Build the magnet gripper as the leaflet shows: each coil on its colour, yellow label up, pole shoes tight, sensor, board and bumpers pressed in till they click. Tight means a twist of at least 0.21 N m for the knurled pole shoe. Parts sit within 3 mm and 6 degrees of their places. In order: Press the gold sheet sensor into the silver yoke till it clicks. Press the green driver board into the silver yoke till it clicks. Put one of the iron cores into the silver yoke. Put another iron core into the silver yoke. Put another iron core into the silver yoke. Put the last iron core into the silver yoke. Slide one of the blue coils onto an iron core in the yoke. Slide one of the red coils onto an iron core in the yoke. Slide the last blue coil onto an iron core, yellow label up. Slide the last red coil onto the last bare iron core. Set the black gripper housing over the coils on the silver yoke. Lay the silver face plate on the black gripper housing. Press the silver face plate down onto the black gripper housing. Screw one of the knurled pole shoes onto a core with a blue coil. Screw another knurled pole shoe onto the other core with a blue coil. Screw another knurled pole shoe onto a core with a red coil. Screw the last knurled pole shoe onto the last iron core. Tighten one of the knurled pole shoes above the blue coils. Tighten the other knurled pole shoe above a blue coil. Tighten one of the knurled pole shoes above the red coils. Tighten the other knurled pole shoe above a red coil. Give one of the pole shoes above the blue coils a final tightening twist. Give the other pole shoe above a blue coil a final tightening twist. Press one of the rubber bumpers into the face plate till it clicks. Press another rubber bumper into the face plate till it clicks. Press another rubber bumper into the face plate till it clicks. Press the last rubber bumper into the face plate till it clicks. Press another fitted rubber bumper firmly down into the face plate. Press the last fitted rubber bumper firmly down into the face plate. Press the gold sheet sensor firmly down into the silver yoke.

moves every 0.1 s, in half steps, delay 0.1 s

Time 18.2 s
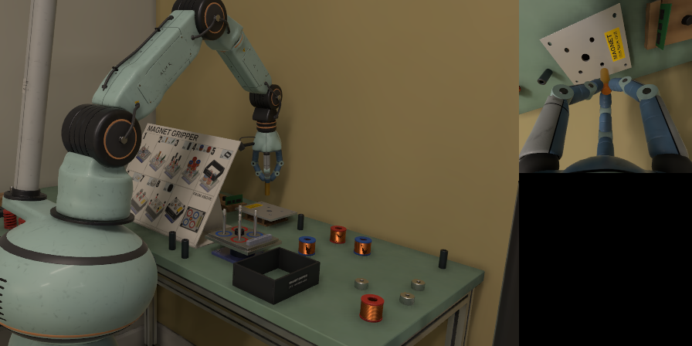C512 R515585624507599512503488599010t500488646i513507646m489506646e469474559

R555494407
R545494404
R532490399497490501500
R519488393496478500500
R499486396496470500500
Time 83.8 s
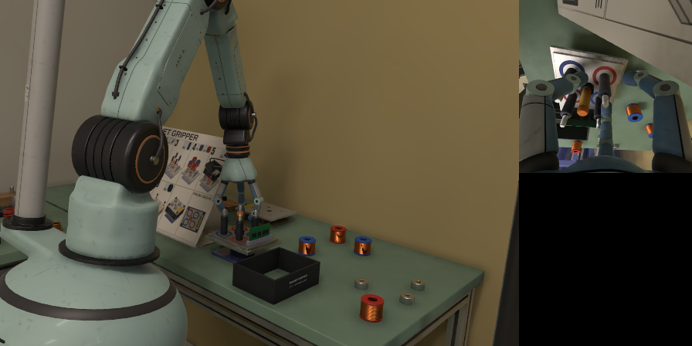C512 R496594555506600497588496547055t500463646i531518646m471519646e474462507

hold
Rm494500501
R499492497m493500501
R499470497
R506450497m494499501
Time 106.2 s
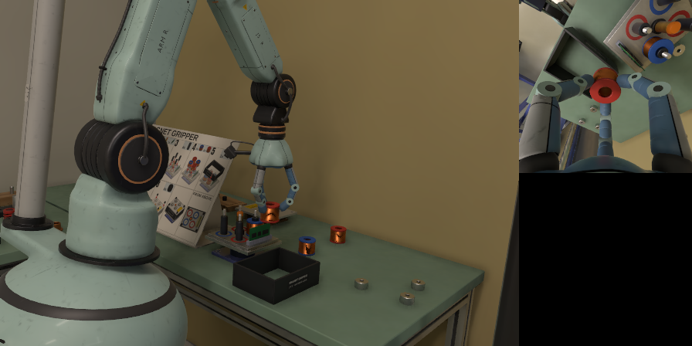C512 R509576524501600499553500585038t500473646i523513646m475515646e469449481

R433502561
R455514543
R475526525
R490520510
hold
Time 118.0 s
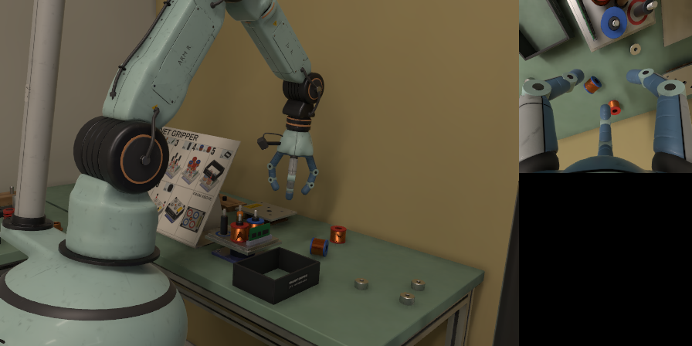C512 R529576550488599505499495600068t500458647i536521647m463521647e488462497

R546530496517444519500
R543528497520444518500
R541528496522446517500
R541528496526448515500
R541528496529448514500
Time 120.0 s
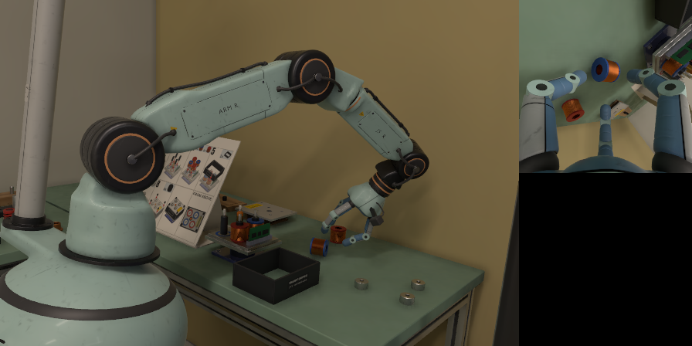C512 R556599548442579522426438527063t500462648i535520647m465520647e526505501

Rt500513497
Rt500513496
Rt500512495
Rt500512495
Rt500512494
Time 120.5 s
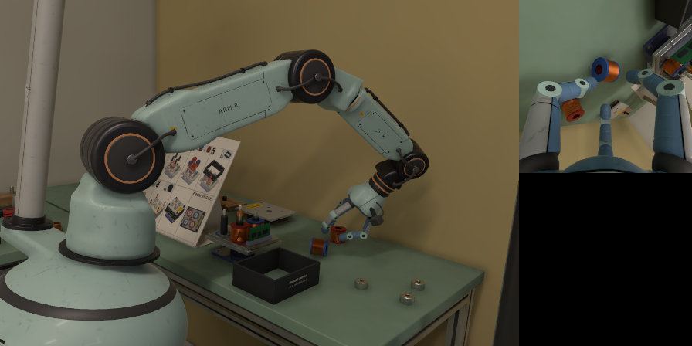C512 R556599548442579522426438527049t500482641i534520647m465520647e526505501

Rt500511494
Rt500510494
Rt500509495
Rt500507496
Rt500513492
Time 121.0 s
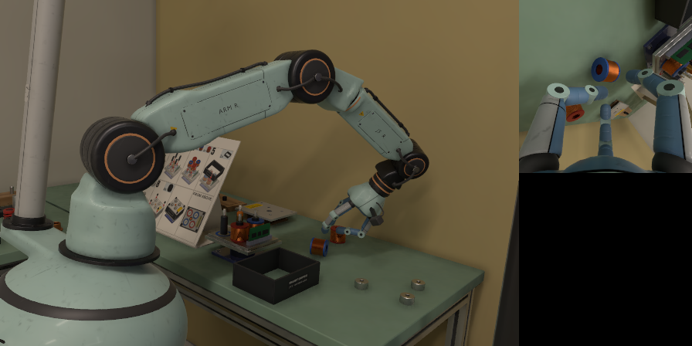C512 R556599548442579522426438527039t500497633i534520647m465520647e526505501

R497508501t500513492
R496516502t500512492
R496520502t500512492
R495520502t500512487
R495520502500502500500t500513486
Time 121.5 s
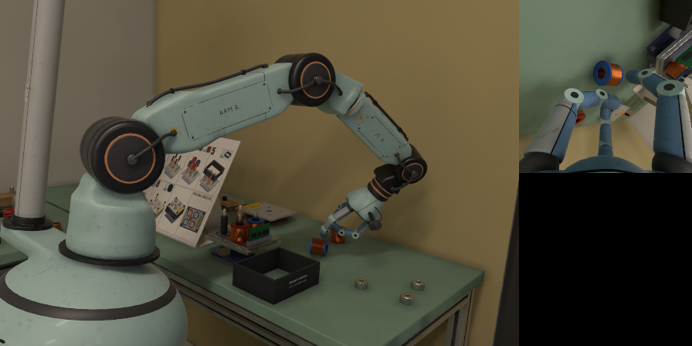C512 R555602549442579522426438527048t500517620i534520647m465520647e526506502

R495520502t500510487
R495520502t500506491
R492522502t500503494
R485522506t500501495
R480522507t500501496
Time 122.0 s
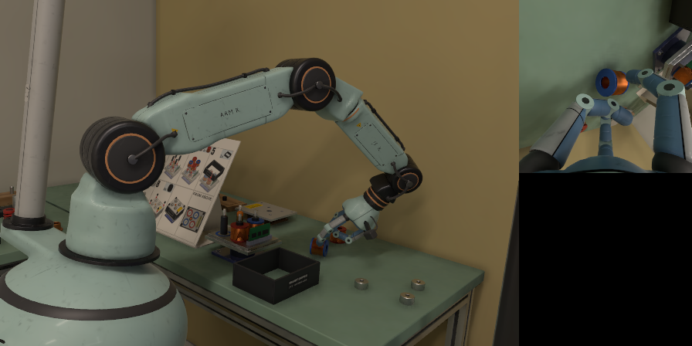C512 R553608550442579522427438528055t500527605i534520647m465520647e526508503

R485514506t500500496
Rt500500496
hold
hold
Rt500501501
R500502500
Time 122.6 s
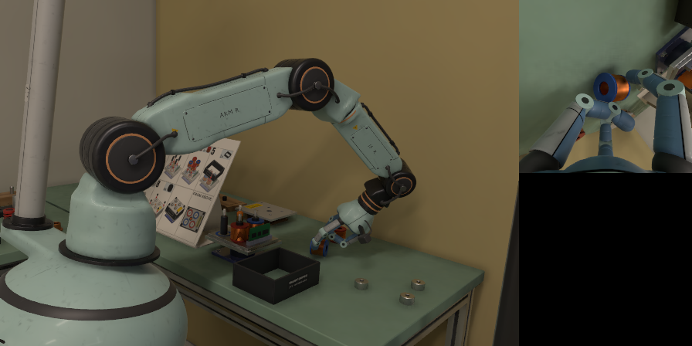C512 R551610550442579522426438528056t500528600i534520647m465520647e526508503

R500506500t500501502
R500510500
R500510500t500500501
R500508500
R500508500
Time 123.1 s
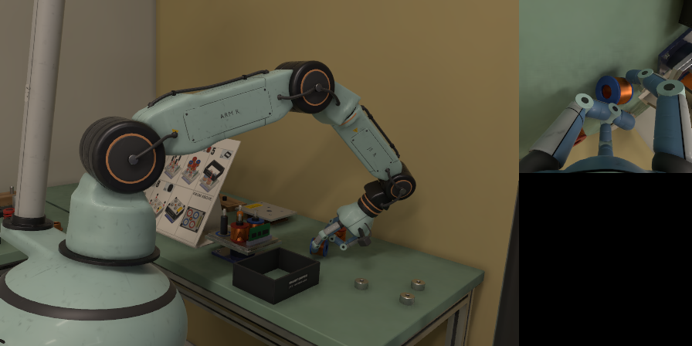C512 R551612550442579522426438528056t500529602i534520647m465520647e526510504

R500506500
hold
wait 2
Ri494496502m507496501
Ri492495500m509495500
Ri491495500m509495500
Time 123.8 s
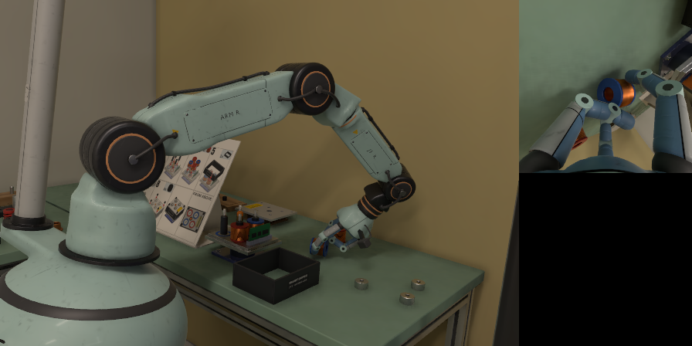C512 R551613550442579522426438528050t500528602i531518648m470518647e526510504

Ri489494499m510494499
Ri489495498m510494498
Ri489495498m510494498
Rm510496498
hold
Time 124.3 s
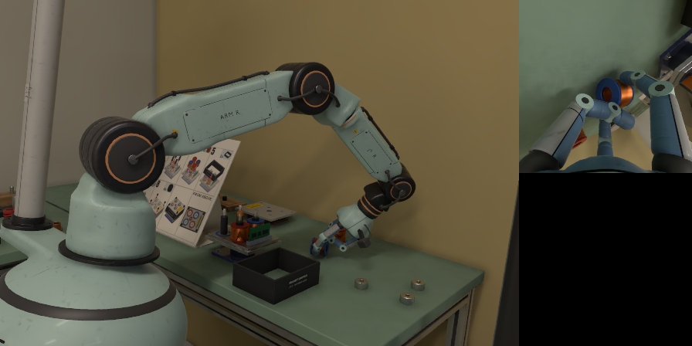C512 R551613550442579522426438528044t500528602i528515648m473514648e526510504

hold
R500492500i490497497
R500482500
R500478500
R500476500
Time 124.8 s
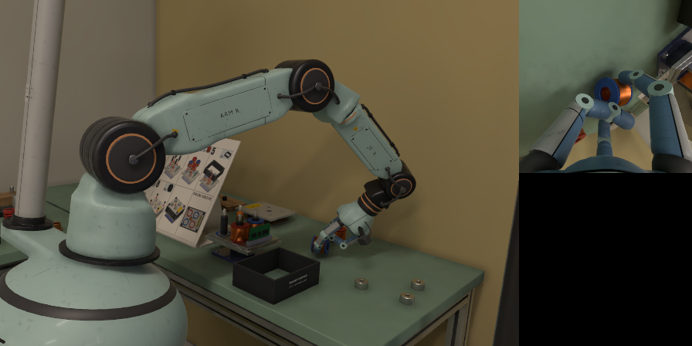C512 R551610550443579522426438528043t500528602i528513648m473512648e526508503

R501474498
R501474498
R500476500
R502478501
hold
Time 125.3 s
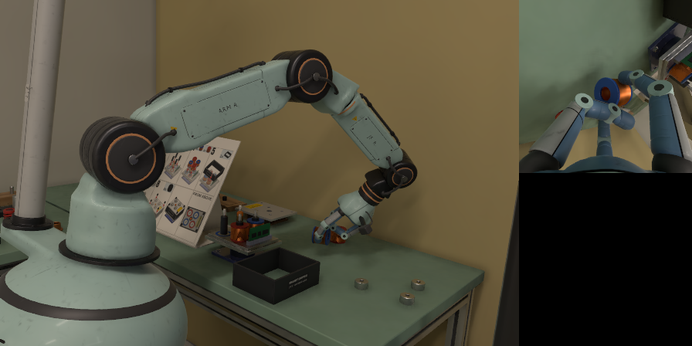C512 R551604550443579522426439528043t500528602i528513648m473512648e524504503

R500496500
hold
hold
R494490503495498476500
R486482504493496452500
R483480506490494437500
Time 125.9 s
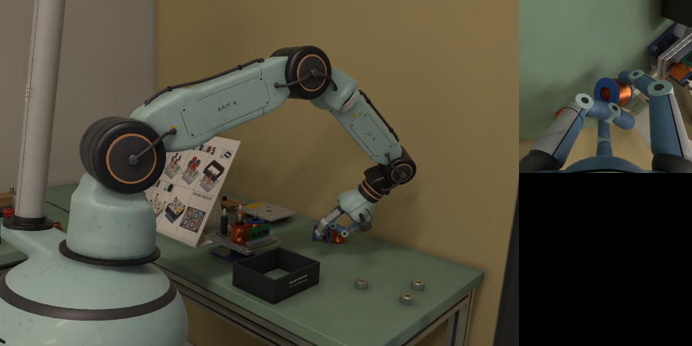C512 R551603550448583521422444529043t500528602i528512648m473512648e522500503

R485488506486494435500
R488492505486492435500
R486494504486492435500
R488494505486494444500
R489496507489494455500
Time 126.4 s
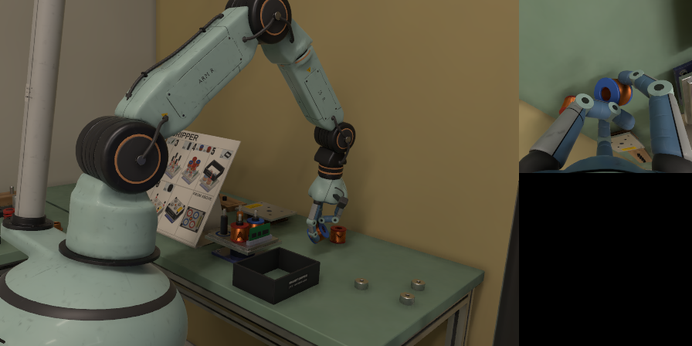C512 R548601551503600508403501525043t500528602i528513648m473512648e501476505

R490500506490496457500
R490500506489496459500
R490500506487496458500
R491500504485496457500
R491502504485496450500
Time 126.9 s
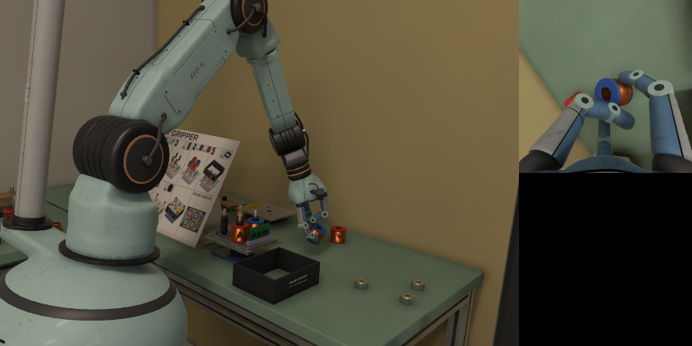C512 R546601552546589498413545517043t500528602i528513648m473512648e489474513

R488504505482496442500
R485512510486496448500
R485522510492498466500
R491522504495498484500
R496510500497500494500
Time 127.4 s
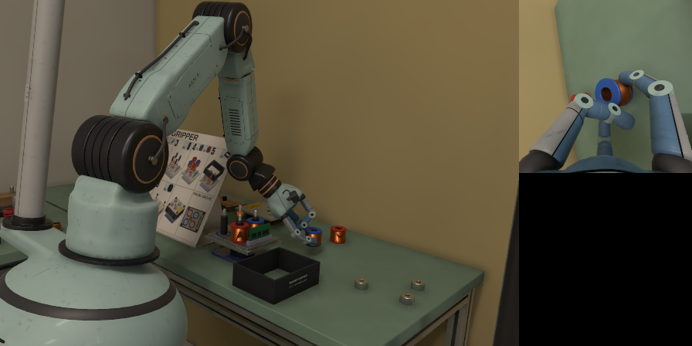C512 R544603553577564492437577507043t500528602i528514648m473513648e484484526

hold
hold
hold
R502502501499500502500
R503504499497500505500
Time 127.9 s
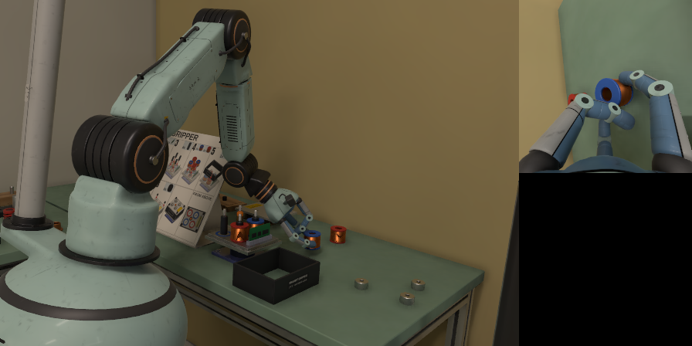C512 R544604553577563491438578506043t500528602i528514648m473513648e484485527

R503506499
R501508498
R500510500
R500510500
R498508499
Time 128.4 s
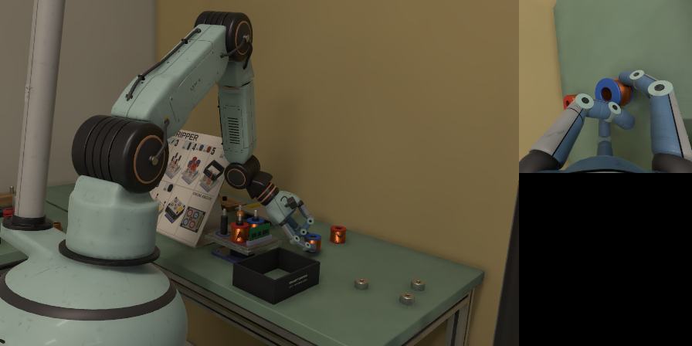C512 R544607553576564490436577506043t500528602i528514648m473513648e485487527

R498508499
R500508500
R500508500
R500510500
R500510500
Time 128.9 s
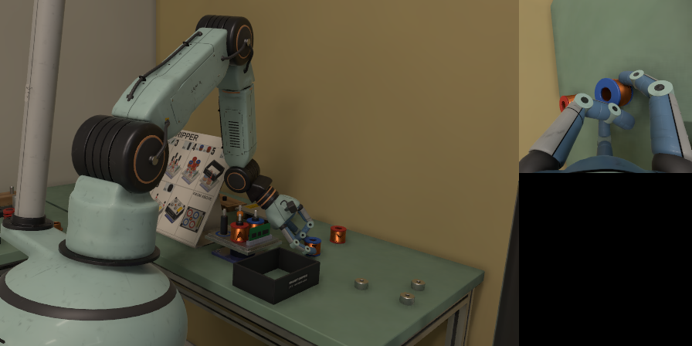C512 R544609553576564490436577506043t500528602i528512647m473511648e486488528

R500496500
hold
hold
Ri490497497m510498497
hold
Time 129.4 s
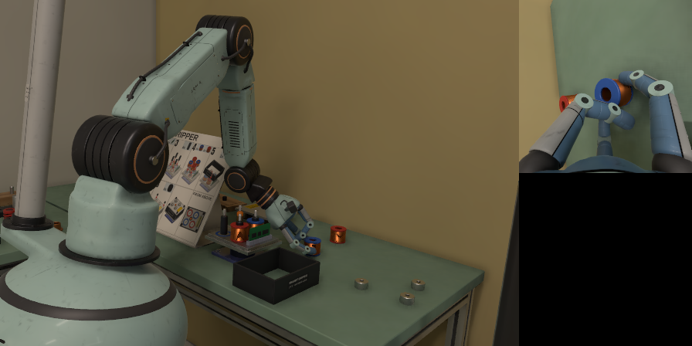C512 R544609553576564490436577506043t500528602i528513648m473512648e486488528

hold
Ri509506500m491506500
hold
Ri509506500m490505500
Ri508505499m492505499
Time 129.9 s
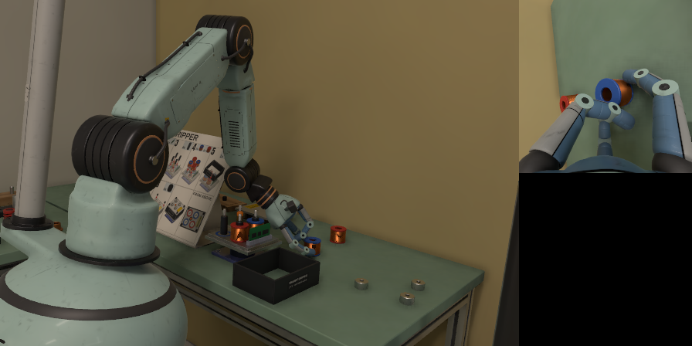C512 R544608553576564490436577506055t500528602i535518648m465517648e485488528

Ri502502499m498503499
Ri500501499m501502499
Ri498500500m502501499
hold
hold
hold
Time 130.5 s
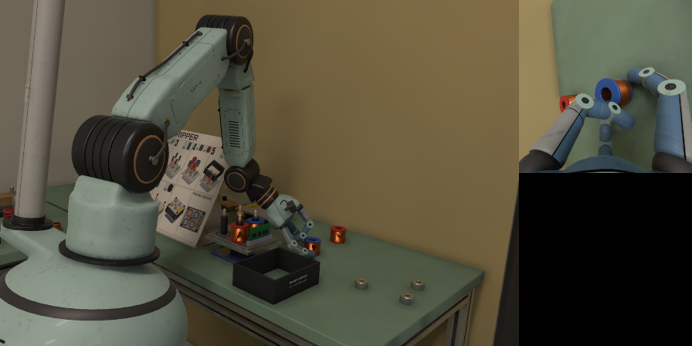C512 R544608553576564490436577506058t500528602i536520647m464520647e485488528

R493492501
R488482500
R487476502
R487476502
R487478502
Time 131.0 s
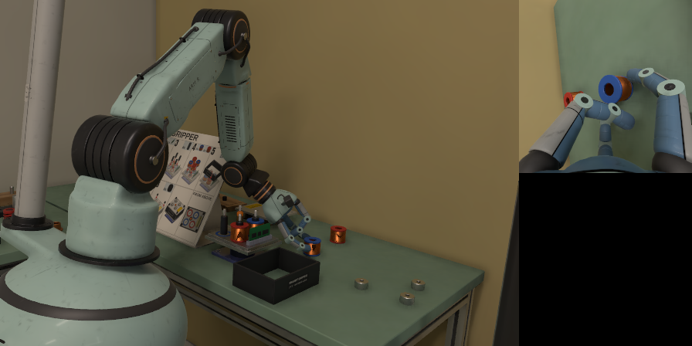C512 R542605553576564490436577505058t500528602i536520647m464520647e484485527

R487476502
R486476501499500502500
R486476501
R487478502
R489480503
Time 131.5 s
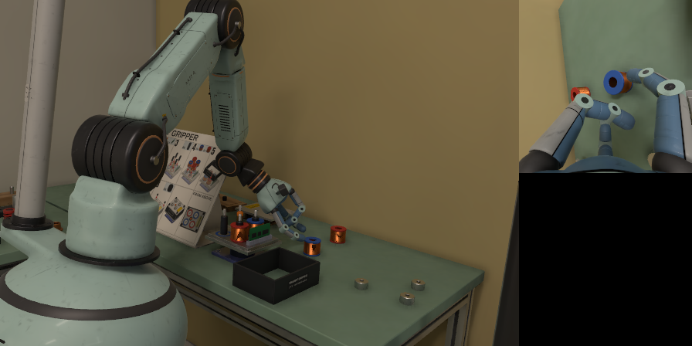C512 R538598554576565490436576505058t500528602i536520647m464520647e480479524

R493488501
R496496500
hold
hold
R507498499519516511500t500489517i490495500m510495500
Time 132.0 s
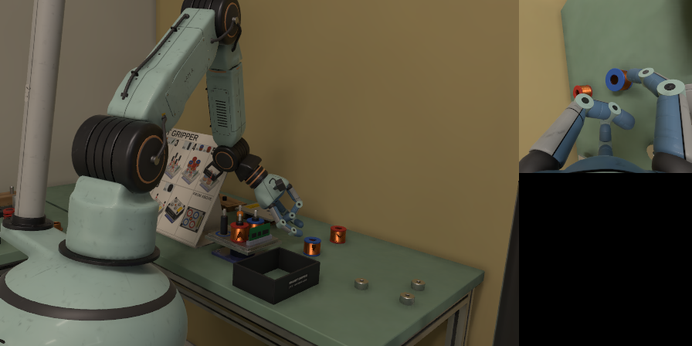C512 R537596554576565490436576505058t500528602i536520647m464520647e479478523

R514498499538534522500t500456540i496498500m504498500
R516498500543540526500t500443540
R513498501542542528500t500452526
R512498500537546528500t500470509
R510498499534546529500
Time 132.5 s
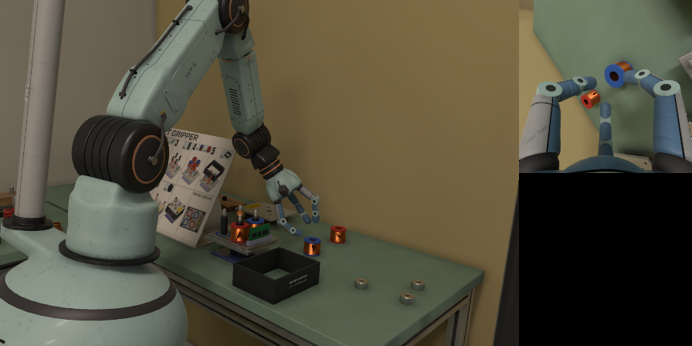C512 R539596554555583492433550555052t500470646i532518647m468518647e484472515

R512498500532548529500t500493501
R513498498529550530500t500497500
R513500498526552531500
R512502500522552531500t500499500
R510502499519554531500
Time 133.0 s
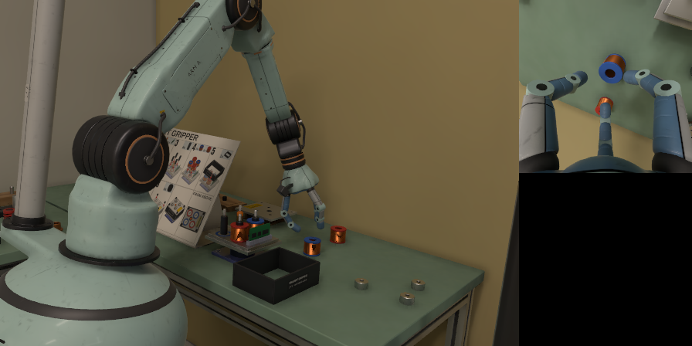C512 R542596554527596496460515590057t500463647i532518647m468518647e490472510

R510504499516556532500
R511506497512556532500
R510508499510552531500
R504506500505532519500
hold
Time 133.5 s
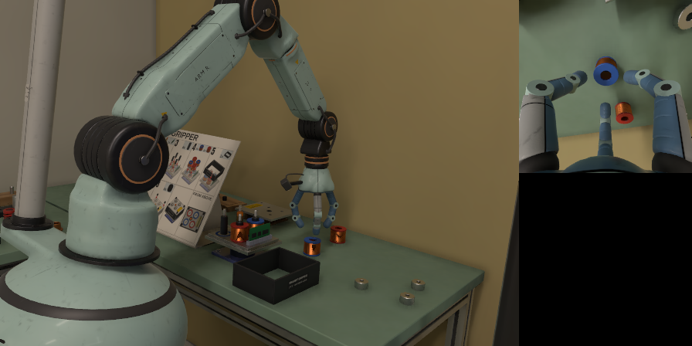C512 R543598554500600499503501600058t500463647i532518647m468518647e498476508

hold
hold
R501500498502500501500
R499506497
R495516497
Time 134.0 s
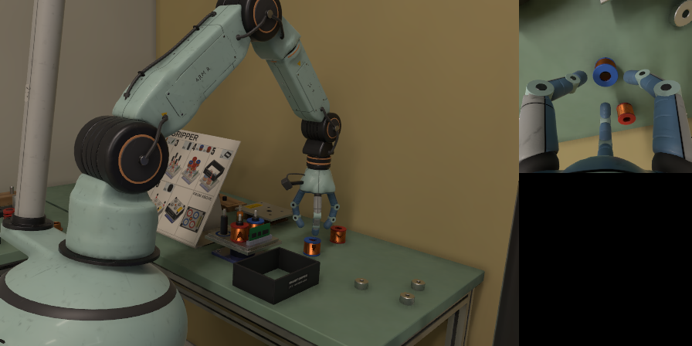C512 R543598554500600500504500600058t500463647i532518647m468518647e498476508

R495528497
R498536499
R500536500
R500528500
R500516500
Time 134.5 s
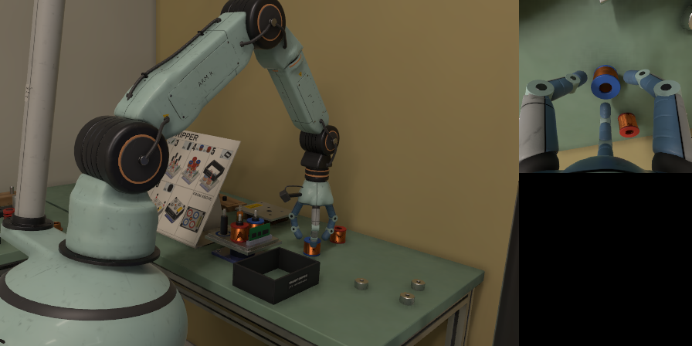C512 R542607553500600500504500600058t500463647i532518647m468518647e501481511

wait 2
R500500500
hold
Rt500505500i495497500m505497500
hold
Rt500505500i495497500m505497500
Rt500505500i494497500m505497500
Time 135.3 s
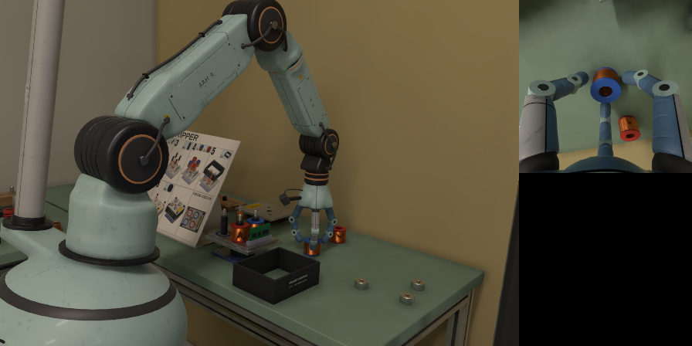C512 R542607553500600500504500600051t500467647i529516647m471517647e501481511

Rt500505500i495497500m505497500
Rt500505500i494497500m505497500
Rt500505500i498500499m501500499
Rt500503499i494497498m505497498
Rt500508496i487493494m513493494
Rt500514494i480488491m520488491
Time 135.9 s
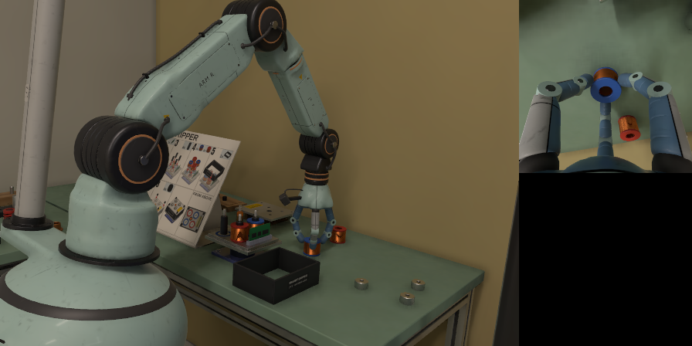C512 R542607553500600500504500600040t500473647i524514647m475515647e501481511

R500490500t500515494i479488490m522488490
R500470500
R500448500
R498428499m520489491
R494416499
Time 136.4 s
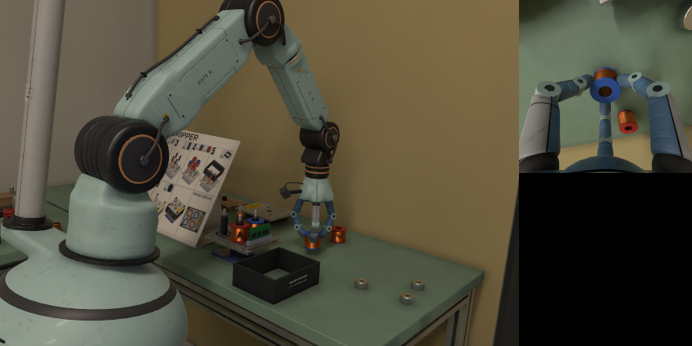C512 R542600553500600500504500600038t500473646i523513647m476513646e498475508

R485406498
R468406496
R445420492500500500500
R424440489
R409460486
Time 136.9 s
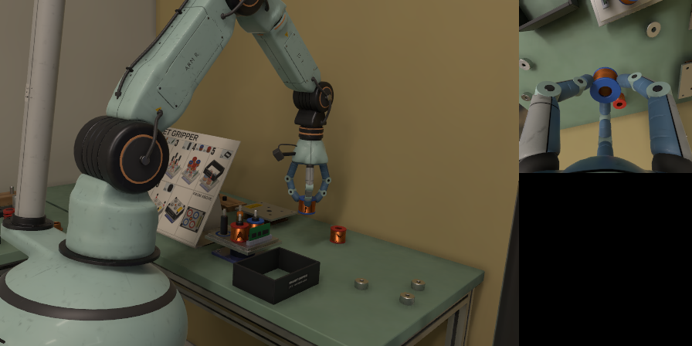C512 R533577552501600501504499600038t500473646i523513647m476513646e485461498

R402480486
R398492486
R398498486
R398500486501500503500
R399506487
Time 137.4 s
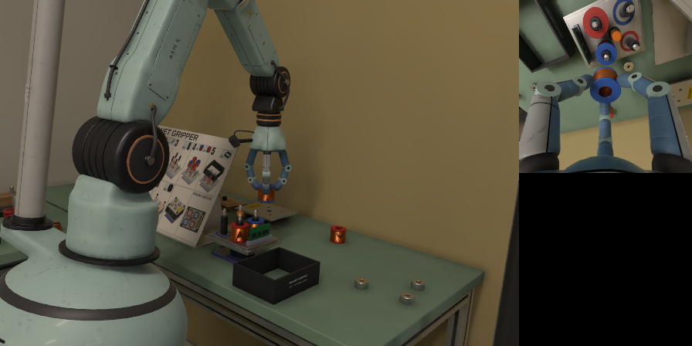C512 R506573548501600500504500600038t500473646i523513647m476513646e471453489

R402512486
R425522490
R457536494
R480536498
R496518500
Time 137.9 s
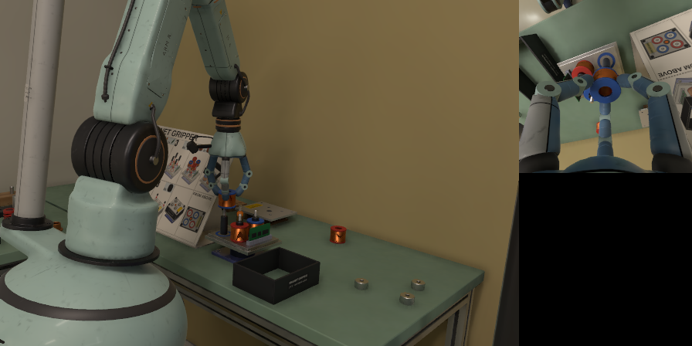C512 R487579545501600500504500600038t500473646i523513647m476513646e468452490

hold
R500498500
Ri480489490m521490491
R500500500
R501504503497500501500
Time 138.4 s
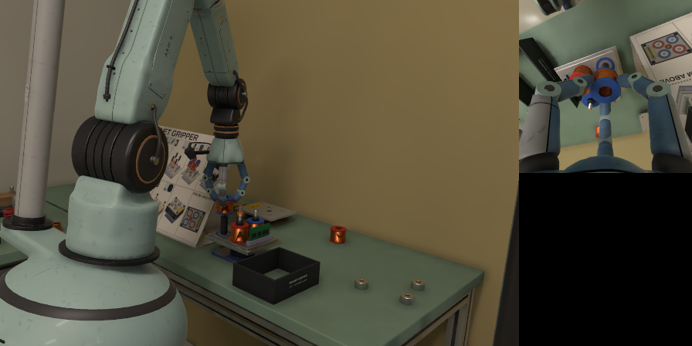C512 R487580545500600501504499600038t500473646i523513647m476513646e468452490

R501508503
R500510500497500501500
R500508500
R500508500
R500510500
